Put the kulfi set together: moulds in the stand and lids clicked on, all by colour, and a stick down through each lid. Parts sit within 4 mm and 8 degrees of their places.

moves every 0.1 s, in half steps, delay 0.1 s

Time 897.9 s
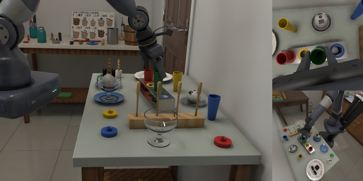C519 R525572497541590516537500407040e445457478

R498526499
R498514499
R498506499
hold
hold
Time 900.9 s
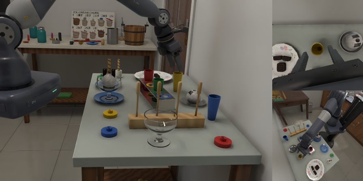C519 R546572533541590517538500408060e457471496

R517544509500500500494
R519546509
R514534506
R507518502500500500494
R500504500
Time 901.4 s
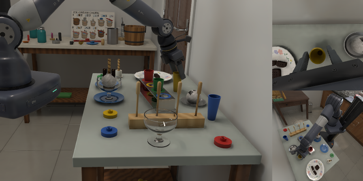C519 R550582535541590517538500408049e462478498

R498498499502500499494
hold
R498498499500500500494
hold
R498494499
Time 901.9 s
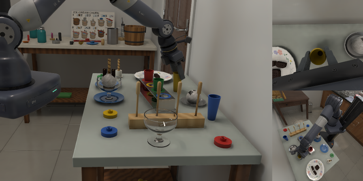C519 R550582535541590517538500408040e463479498

R494474495500494500500
R487452491500486500494
R471438479499476498500
R456436469500468500500
R444440460502466499500
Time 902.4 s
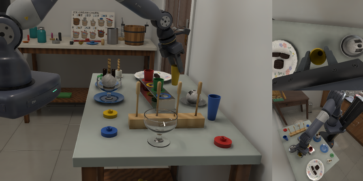C519 R546572532538590522551499414040e459473495

R439448455500466500500
R434458453500464500500
R433468449501464502500
R435482450500466500500
R439498455500470500500
